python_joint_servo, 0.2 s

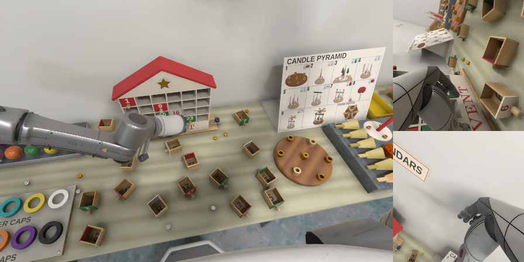R joints 84 77 -32 91 -98 103 -148, 579 -326 581, 0 0 -100, 100 0 0, 104, tips 9 -10 133, 25 112 135, 7 113 135, -11 113 131. L joints 72 42 -108 112 -6 -36 44, 581 -11 84, 62 1 -78, -3 100 -1, 36, tips 13 -14 134, 16 -87 135, 6 -47 80, -11 -43 71. Torso joints 749. Base. Camera 129 -15 660, 59 -11 -80, -18 -98 0
right.servo_j([1.468, 1.336, -0.552, 1.592, -1.713, 1.799, -2.591])
right.gripper.move(0.104)
right.move_thumb(0.009, -0.010, 0.133)
right.move_index(0.025, 0.112, 0.135)
right.move_middle(0.007, 0.113, 0.135)
right.move_ring(-0.011, 0.113, 0.131)
left.servo_j([1.258, 0.740, -1.883, 1.960, -0.107, -0.634, 0.764])
left.gripper.move(0.036)
left.move_thumb(0.013, -0.014, 0.134)
left.move_index(0.016, -0.087, 0.135)
left.move_middle(0.006, -0.047, 0.080)
left.move_ring(-0.011, -0.043, 0.071)
torso.move(0.749)
base.move(0.000, 0.000, 0.000)

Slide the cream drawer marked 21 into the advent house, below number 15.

right.servo_j([1.468, 1.336, -0.552, 1.593, -1.713, 1.800, -2.590])
left.servo_j([1.261, 0.764, -1.889, 2.000, -0.116, -0.637, 0.755])
left.gripper.move(0.037)
left.move_index(0.016, -0.088, 0.135)
left.move_ring(-0.011, -0.043, 0.070)
